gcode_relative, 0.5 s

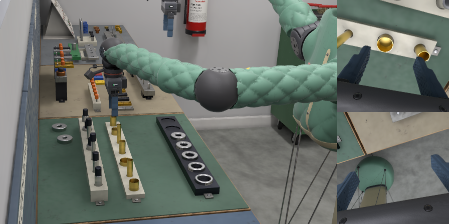R 623 -401 304, 0 0 -100, 0 -100 0, 110. L 855 -44 103, -1 0 -100, 9 -100 0, 66. Base. Camera 922 1613 737, -15 -92 -36, -99 14 5

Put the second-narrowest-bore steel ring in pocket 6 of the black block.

T2 G91 G1 X107.6 Y-35.5 Z0.4
